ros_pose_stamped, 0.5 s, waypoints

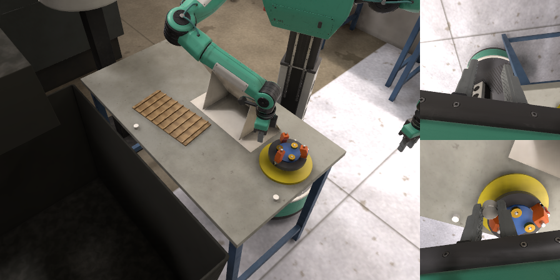R 493 12 1045, 0 0 -100, -99 -11 0, 22. L 270 517 1006, 0 0 -100, 75 -66 0, 35. Base. Camera 1337 211 2023, -58 -29 -76, -44 90 -1
right_pose: {position: {x: 0.4931, y: 0.0115, z: 1.0447}, orientation: {x: -0.744, y: 0.668, z: 0.003, w: 0.000}}
right_gripper: {position: 0.0216}
left_pose: {position: {x: 0.2702, y: 0.5169, z: 1.0061}, orientation: {x: -0.910, y: -0.414, z: 0.000, w: 0.001}}
left_gripper: {position: 0.0355}
base: {forward: 0.0000, left: 0.0000, turn_left: 0.000}

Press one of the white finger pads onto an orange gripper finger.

right_pose: {position: {x: 0.4033, y: 0.0748, z: 1.0544}, orientation: {x: -0.747, y: 0.664, z: 0.003, w: 0.000}}
right_gripper: {position: 0.0000}
left_pose: {position: {x: 0.2701, y: 0.5166, z: 1.0063}, orientation: {x: -0.910, y: -0.414, z: 0.000, w: 0.001}}
base: {forward: 0.0000, left: -0.0001, turn_left: 0.000}
